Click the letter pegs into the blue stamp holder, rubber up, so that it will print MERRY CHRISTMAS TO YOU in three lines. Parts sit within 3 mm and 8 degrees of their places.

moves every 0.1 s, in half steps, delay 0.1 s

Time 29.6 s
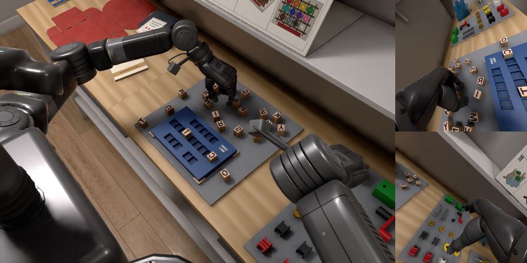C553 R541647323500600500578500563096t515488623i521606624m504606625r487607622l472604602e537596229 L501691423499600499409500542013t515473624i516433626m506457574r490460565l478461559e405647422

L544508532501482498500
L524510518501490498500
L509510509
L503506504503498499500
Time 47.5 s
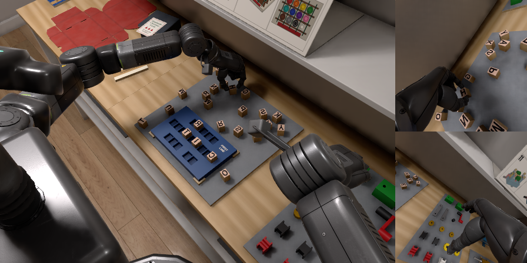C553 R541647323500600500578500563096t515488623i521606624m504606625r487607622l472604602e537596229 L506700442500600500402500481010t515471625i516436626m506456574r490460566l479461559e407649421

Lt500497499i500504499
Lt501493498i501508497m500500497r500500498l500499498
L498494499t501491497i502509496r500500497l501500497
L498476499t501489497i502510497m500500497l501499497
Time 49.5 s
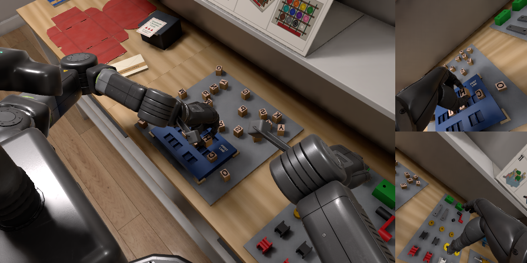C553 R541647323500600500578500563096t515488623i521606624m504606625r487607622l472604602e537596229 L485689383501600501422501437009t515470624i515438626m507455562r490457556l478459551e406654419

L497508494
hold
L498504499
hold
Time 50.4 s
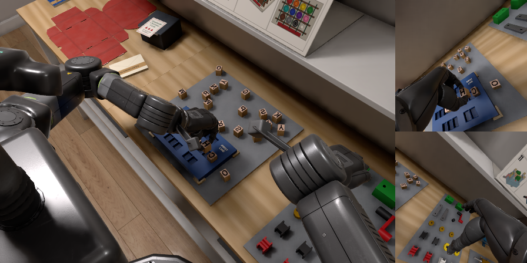C553 R541647323500600500578500563096t515488623i521606624m504606625r487607622l472604602e537596229 L485690382500600500423501437009t515470624i515438626m507455562r490457556l478459551e406656418

L494526499504498493500
L497520498
L500514500501500498500
L500510500
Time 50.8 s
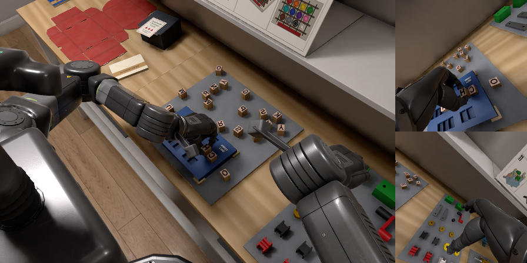C553 R541647323500600500578500563096t515488623i521606624m504606625r487607622l472604602e537596229 L484695382504600503423505436009t515470624i515438626m507455562r490457556l478459551e404659417

hold
L498502499
hold
hold
hold
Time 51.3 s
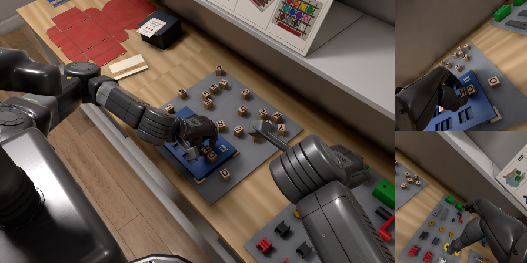C553 R541647323500600500578500563096t515488623i521606624m504606625r487607622l472604602e537596229 L484696382505600503424505436009t515470624i515438626m507455562r490457556l478459551e404659417

L497500501500498500500t502482495i503519493m500501502r500501501l500500501
Lt504469488i506531486r500501502
L497500501500498500500t505462483i508537480r500500501
L497502501t505462482m500499500
L497506501i508537479m500499499r500499499l500500499
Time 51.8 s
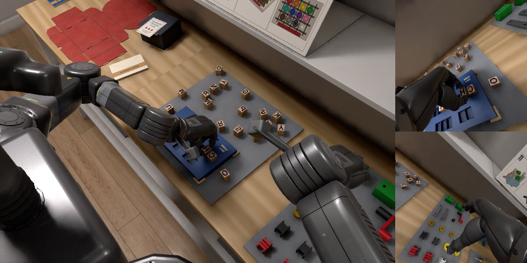C553 R541647323500600500578500563096t515488623i521606624m504606625r487607622l472604602e537596229 L484697382504600503424505435006t515469624i515439626m507456564r490457557l478459552e404659417

L497510501
L497514501
L497518501
L497518501
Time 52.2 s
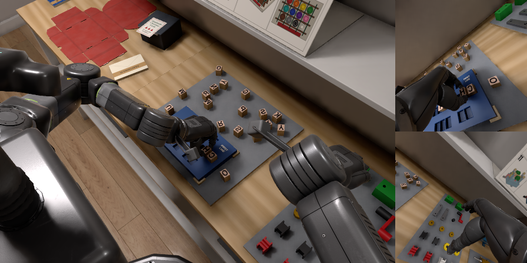C553 R541647323500600500578500563096t515488623i521606624m504606625r487607622l472604602e537596229 L484698382505600503424506435007t515468624i515439625m507455563r490457556l478459551e404660417

L496518503
hold
L497512501
hold
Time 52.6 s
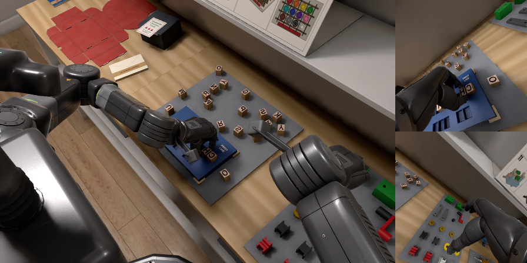C553 R541647323500600500578500563096t515488623i521606624m504606625r487607622l472604602e537596229 L484699382505600503424506435007t515468624i515439625m507455563r490457556l478459551e403660416

hold
L497506501t504471488i506529486
L500500500t501490497i502511497e505494503
L500500500t500501500i500499500
Lt500501500i500499500
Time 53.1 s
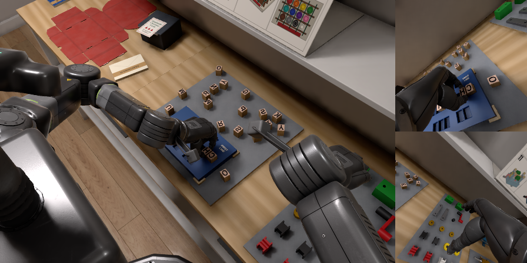C553 R541647323500600500578500563096t515488623i521606624m504606625r487607622l472604602e537596229 L484699382504600503424505435008t515469624i515438626m507455563r490457556l478459551e404660417

Lt500501500i500498500
L498496499t500502500i500498500
L498478499t501504500i500496500m500500502r500501501l500501501
L502462501i500497499m500499504r500500503l501502503
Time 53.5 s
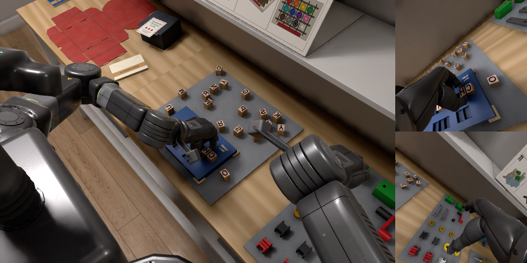C553 R541647323500600500578500563096t515488623i521606624m504606625r487607622l472604602e537596229 L484698382504600503424505435012t514472624i515435626m507455563r490457556l478459551e404659417

L513462505500494500500m500500505r500502506l501502505
L527474508500490500500t500500501m499502507r500501503l501501503
L549482516498482499500t500499500r500503504l500500502
L568486522497474501500i500501500r500501505l500500502
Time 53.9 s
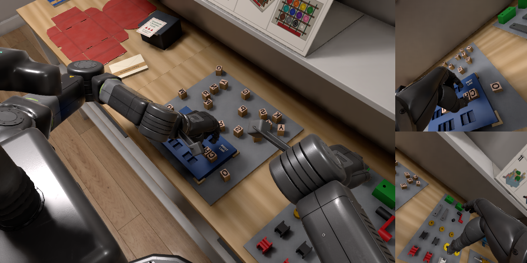C553 R541647323500600500578500563096t515488623i521606624m504606625r487607622l472604602e537596229 L488692383504600503428505431015t515474625i515432625m506456570r490459561l479461555e411658416

L589490529497466501500m500500502e590496474
L603492532499460502500m500500502r500500502e602492465
L610494533499458502500m500500502r500500501l501500502e605490455
L610496533499458502500m500500502e603488447
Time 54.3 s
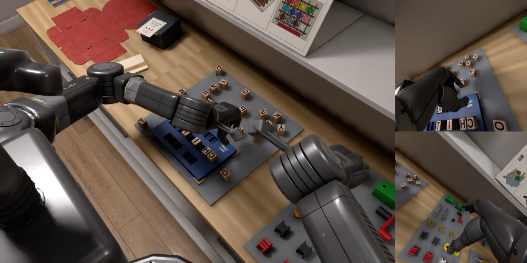C553 R541647323500600500578500563096t515488623i521606624m504606625r487607622l472604602e537596229 L507691389502600502447503416014t515473624i515432625m506457573r490460565l478461557e430657410

L607500534499460502500e598484443
L602504534499462502500l500500501e594478438
L589506529498466499500e582476438
L571504524500472500500
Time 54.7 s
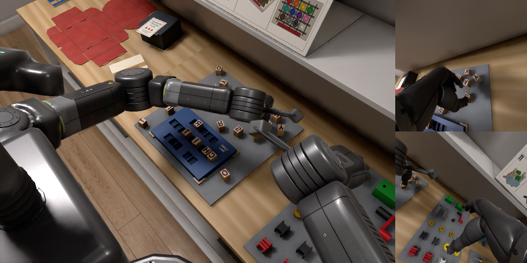C553 R541647323500600500578500563096t515488623i521606624m504606625r487607622l472604602e537596229 L529691396500600500472500404013t515473624i515433625m506457574r490460566l479461559e449653398

L548506517501480498500
L528510511501488498500
L510510506
L501506503
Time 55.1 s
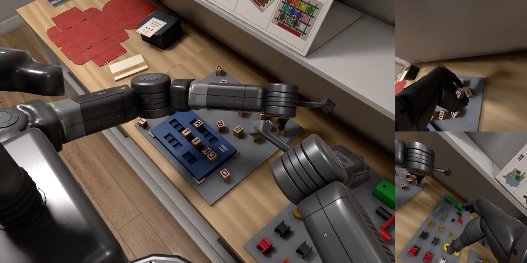C553 R541647323500600500578500563096t515488623i521606624m504606625r487607622l472604602e537596229 L538693399499600500484500401013t515473624i515433625m506457574r490460566l479461559e456651391

L497504501
hold
hold
hold
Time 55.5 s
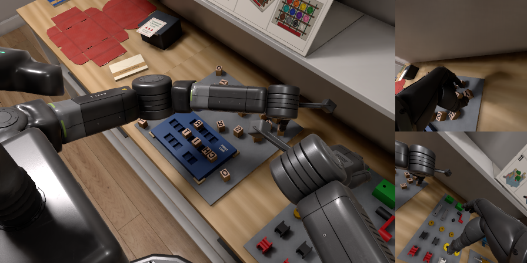C553 R541647323500600500578500563096t515488623i521606624m504606625r487607622l472604602e537596229 L538694399500600500484500401013t515473624i515433625m506457574r490460566l479461559e456651391

L497512501
L498524503
L496528503
L497522501t500498500
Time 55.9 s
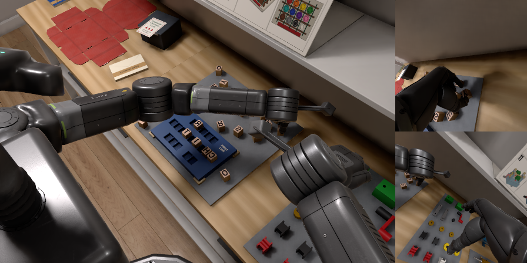C553 R541647323500600500578500563096t515488623i521606624m504606625r487607622l472604602e537596229 L538698399500600500484500401013t515473624i515433625m506457574r490460566l479461559e456653390

L497514501t500496500i500503500
hold
Lt500496500i500503500
Lt500496500i500504500
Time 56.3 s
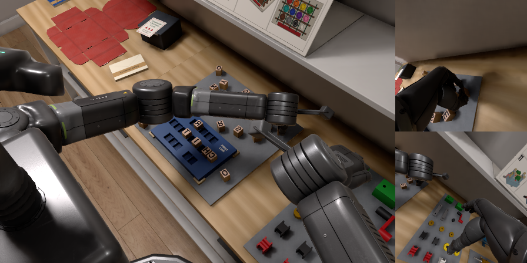C553 R541647323500600500578500563096t515488623i521606624m504606625r487607622l472604602e537596229 L538700399500600500484500401009t516470624i516435625m506457574r490460566l479461559e456654390

Lt499500500i499500500
Lt500497499i500504499m500499499r500500499
Lt500493498i501507498m500500497r500500497l500500497
L497494501t501492498l501500497
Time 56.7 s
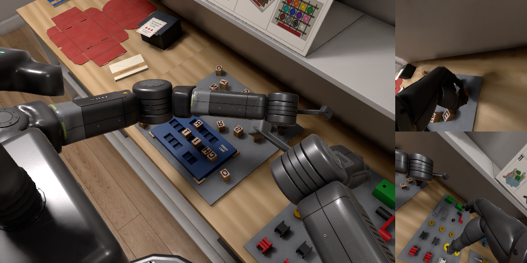C553 R541647323500600500578500563096t515488623i521606624m504606625r487607622l472604602e537596229 L538700399500600500484500401008t515469624i515436625m506456573r490460565l479461559e456654390

L497476501t501492498i501508498m500500497r500500497
L496456500m500500497r500500497l501499498
L494450499500506500500m500500497l500500498
L488456498500516500500m500500497r500500497l500500498
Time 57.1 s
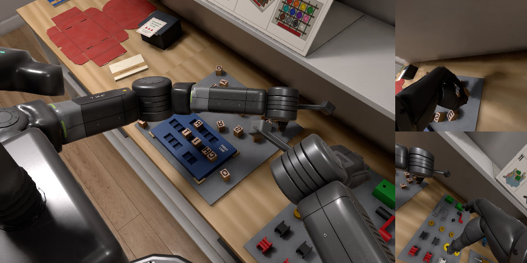C553 R541647323500600500578500563096t515488623i521606624m504606625r487607622l472604602e537596229 L538694399500600500483500402007t515469624i515436625m506457569r491460561l479460555e455651391

L476466498500534500500m500500497r500500497l500500498e462494548
L460474498500554500500e438500566
L447484496500574500500m500500497r499499497l500499498e413506578
L439490494500588500500e397506578
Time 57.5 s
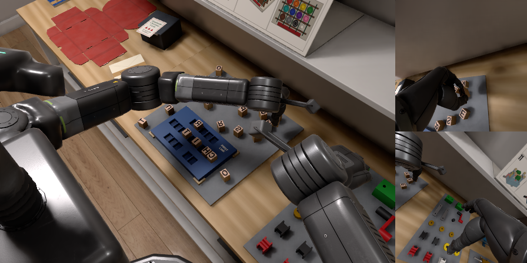C553 R541647323500600500578500563096t515488623i521606624m504606625r487607622l472604602e537596229 L531688398500600501450501413007t515469624i515436625m506457566r490460558l479460553e444651403

L433494493498596499500e388502573
L433494493498598499500t500492498m500499498r500499499l500499499e387496563
L433494493498596499500e393490553
L436494492498594499500
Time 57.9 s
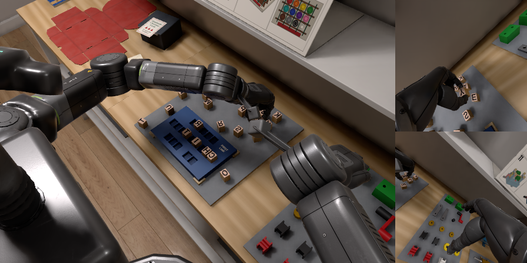C553 R541647323500600500578500563096t515488623i521606624m504606625r487607622l472604602e537596229 L518687397500600501407500463008t515469624i515436625m506456563r490459557l478459552e422651416

L435496494497596501500m500499499r500499499l500499499
L435496494497596501500
L435496494498596499500
L436496492498596499500
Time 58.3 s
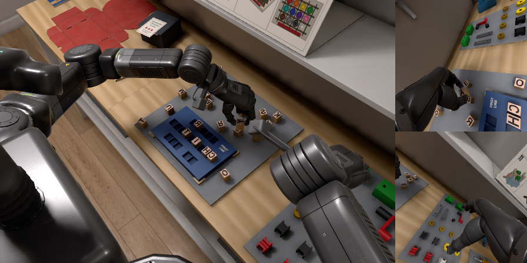C553 R541647323500600500578500563096t515488623i521606624m504606625r487607622l472604602e537596229 L505687395500600501404499528008t515469624i515436625m506455562r490458556l478458551e407647421

L438498493498596499500
L438498493497596501500
L436500492497596501500
L436500492499596502500
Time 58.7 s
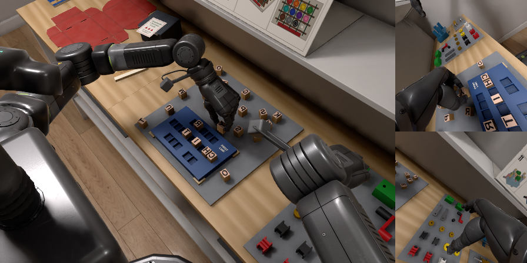C553 R541647323500600500578500563096t515488623i521606624m504606625r487607622l472604602e537596229 L492687394500600501442500582008t515469624i515436625m506455562r490458556l478458551e405647422

L436502492499594502500
L436502492499596502500e526494498
L436502492499598502500e527492497
L436502492499596502500e527494497
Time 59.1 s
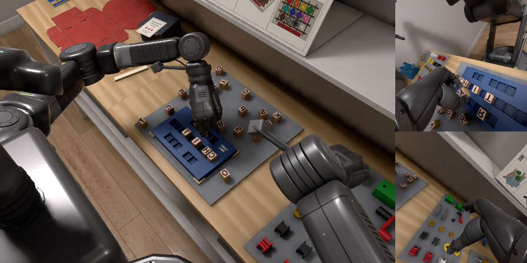C553 R541647323500600500578500563096t515488623i521606624m504606625r487607622l472604602e537596229 L480688392501600501505499600008t515469624i515436625m506455562r490458556l478458551e409647421

L439502491499594502500e522490498
L440504492499590502500e519468506
L448502494501578503500e516452509
L456502496501564503500e511452509
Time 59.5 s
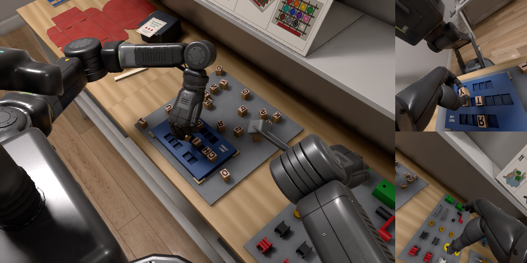C553 R541647323500600500578500563096t515488623i521606624m504606625r487607622l472604602e537596229 L468689391501600500561500579008t515469624i515436625m506455562r490458556l478458551e412641422

L471498495501544503500e509464505
L481498496500526500500e505478503
L492502498500512500500e503486502
L496508500e502490501
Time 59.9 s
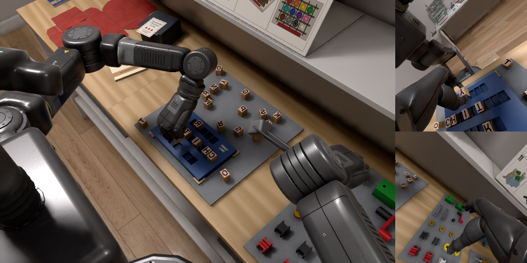C553 R541647323500600500578500563096t515488623i521606624m504606625r487607622l472604602e537596229 L464689390500600500577500563008t515469624i515436625m506455562r490458556l478458551e413636423

hold
L498502499
hold
hold
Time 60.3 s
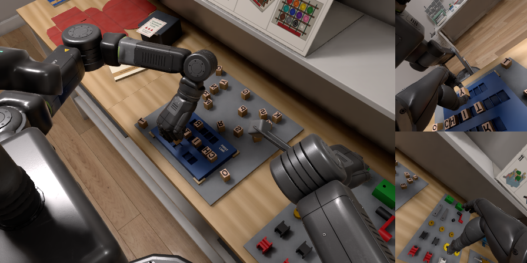C553 R541647323500600500578500563096t515488623i521606624m504606625r487607622l472604602e537596229 L464690390500600500577500563008t515469624i515436625m506455562r490458556l478458551e413635423

hold
L496514503495498504500
L494526506491496509500
L495528504493496508500
L497520501
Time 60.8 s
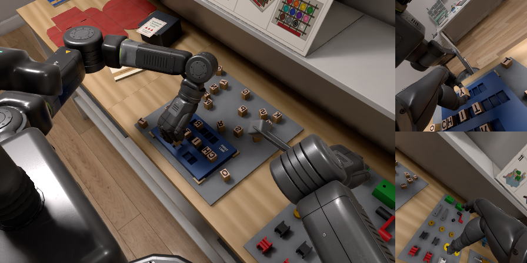C553 R541647323500600500578500563096t515488623i521606624m504606625r487607622l472604602e537596229 L463694391496600496576505565008t515469624i515436625m506455562r490458556l478458551e413638422

L498516499
L498510499
L498504499
hold
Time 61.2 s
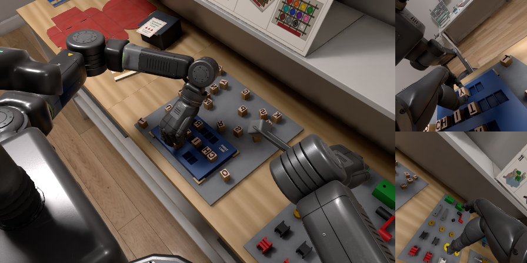C553 R541647323500600500578500563096t515488623i521606624m504606625r487607622l472604602e537596229 L463697391496600496576506565008t515469624i515436625m506455562r490458556l478458551e414639422

hold
hold
Lt503483495i503516495m500501502r500500501l501501501
L498500499500498500500t504471488i505528488l501501502
Lt505464482i507535482l500500501
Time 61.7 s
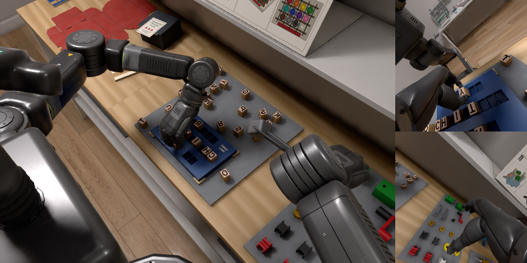C553 R541647323500600500578500563096t515488623i521606624m504606625r487607622l472604602e537596229 L463697391496600496576506565006t515468624i516437625m506456564r490458557l478459551e414639422

L498502499m500499500r500499500
L496506500t505465482i506535482m500499499
L496510500t505465483r499499499l500500499
L497514498
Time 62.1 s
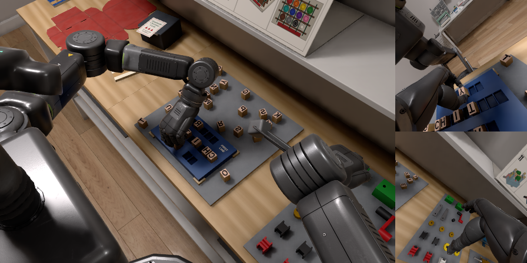C553 R541647323500600500578500563096t515488623i521606624m504606625r487607622l472604602e537596229 L463697391496600496575506566006t516467623i516437625m506455563r490457557l478458552e413639422

L497518498
L498518499
L498518499
hold
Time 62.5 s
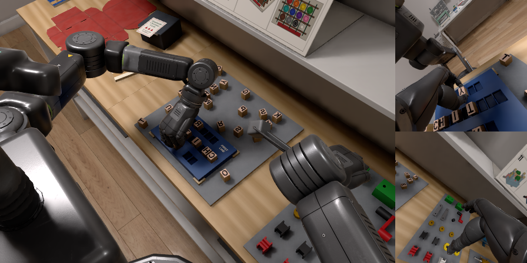C553 R541647323500600500578500563096t515488623i521606624m504606625r487607622l472604602e537596229 L463698391496600496575505566006t515466623i516436625m506455563r489457556l478458551e413640422

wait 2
L499512497
L500506496
L503506495
L503508495
L500512496
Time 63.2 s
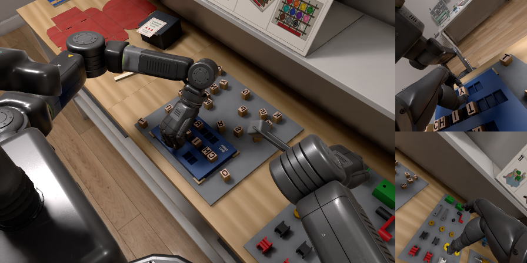C553 R541647323500600500578500563096t515488623i521606624m504606625r487607622l472604602e537596229 L463698391496600496575506565006t516466623i516436625m506455563r489457556l478458551e414640422

L499516497
L498514499
hold
hold
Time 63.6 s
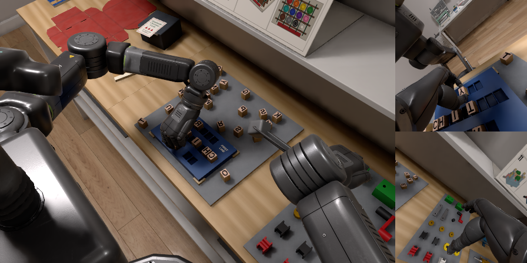C553 R541647323500600500578500563096t515488623i521606624m504606625r487607622l472604602e537596229 L463699391496600496575506566006t516467624i516437625m506455563r489457556l478458551e414641422

L498512499
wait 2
L498506499t502481493i503519493
L498500499t500499500i500501500
Lt500501500i500499500
Lt500501500i500499500
Lt500501500i500499500
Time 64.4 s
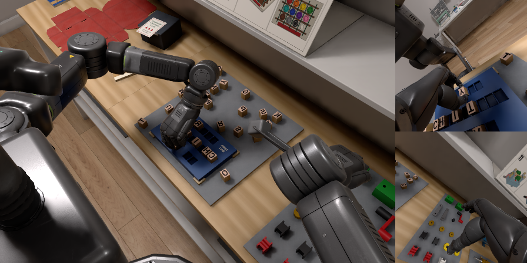C553 R541647323500600500578500563096t515488623i521606624m504606625r487607622l472604602e537596229 L463699391496600496575506566009t516469624i516434625m506455563r489457556l478458551e414641422

L498494499t500502500i500498500
L498478499e498484503
L497460501500498500500e494478506
L493460505500488500500t500503500i500501500m500501503r500501502l500501501e486476508
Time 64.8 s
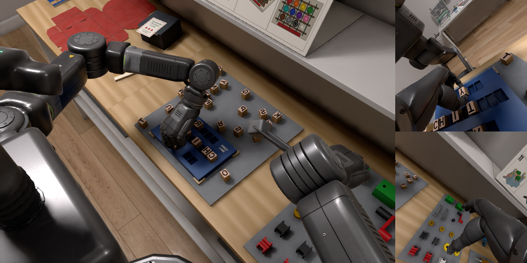C553 R541647323500600500578500563096t515488623i521606624m504606625r487607622l472604602e537596229 L463697391496600496575506566012t516471624i516433625m506455563r489457556l478458551e414638422

L487472511500478500500m500501506r500500504l500500503e472484509
L476482519500462500500m500502508r500501504l500501504
L468486525500446500500i499500500m500502505r501503504l502503504
L458490534502428501500m500501504r501502504l501502505
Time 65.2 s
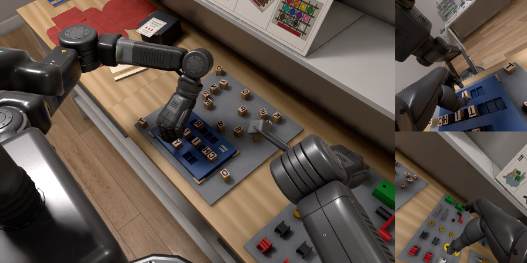C553 R541647323500600500578500563096t515488623i521606624m504606625r487607622l472604602e537596229 L460691393496600496561506579013t515473624i516433625m507457570r490458560l477459554e404636424

L455492536502418501500r500502504
L451494539503414502500m500500502r500500502l500499503
L450494541503414502500m500499502r500500502l501500502
L450498541503412502500t499501500r500500502e375474478
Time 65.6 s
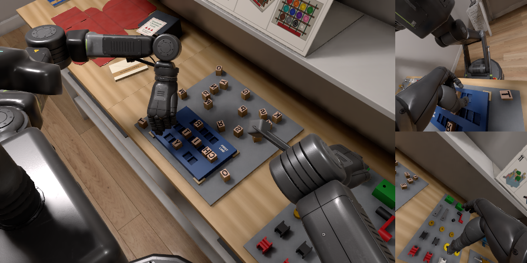C553 R541647323500600500578500563096t515488623i521606624m504606625r487607622l472604602e537596229 L451690401498600496508504600013t516473624i515433625m507458573r490460564l478461559e380634424

L451500539503414499500r500500502e380470470
L452504537504416500500
L455506536504420500500
L459506532505428498500
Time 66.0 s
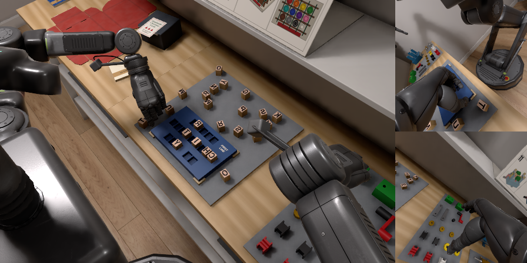C553 R541647323500600500578500563096t515488623i521606624m504606625r487607622l472604602e537596229 L442691409499600498450501587014t515474624i515433625m507457574r490460566l479461560e357628417

L468504525504442497500
L480506516503462499500
L488510509502478501500
L496510503502490501500
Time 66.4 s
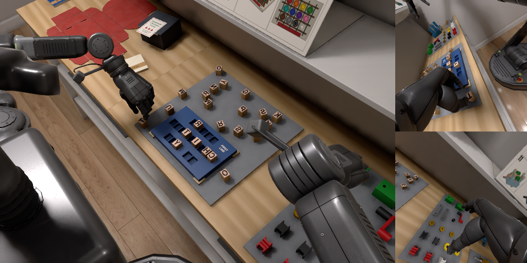C553 R541646323500600500578500563096t515488623i521606624m504606625r487607622l472604602e537596229 L436692414500600500422500563014t515474624i515433625m507457574r490460566l479461560e348625411

L500508500
hold
hold
hold
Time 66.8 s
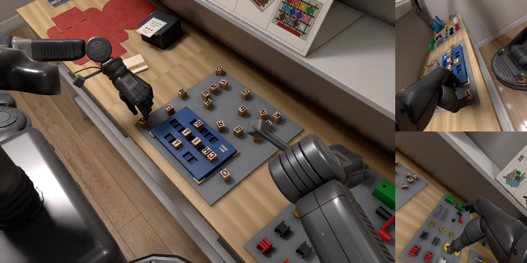C553 R541647323500600500578500563096t515488623i521606624m504606625r487607622l472604602e537596229 L435694414500600500421500561014t515474624i515433625m507457574r490460566l479461560e347625411

hold
hold
L501500498
hold
hold
L501498498
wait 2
L501512498
